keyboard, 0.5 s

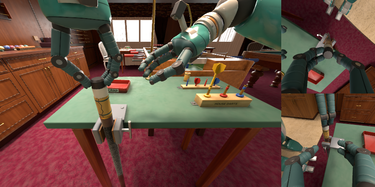R 24 72 228, -79 57 -21, -26 0 96, 49, tips 0 -34 145, 12 32 147, -12 32 147. L -92 70 187, 0 100 1, -85 1 -52, 20, tips 0 20 145, 12 -18 146, -12 -16 146. Base. Head -8 30. Camera 230, 0 49 87, 100 0 0

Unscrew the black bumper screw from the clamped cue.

L> a1 q57 l1 x17 thumb 0 -15 -9 index 0 13 -6 middle 0 13 -5
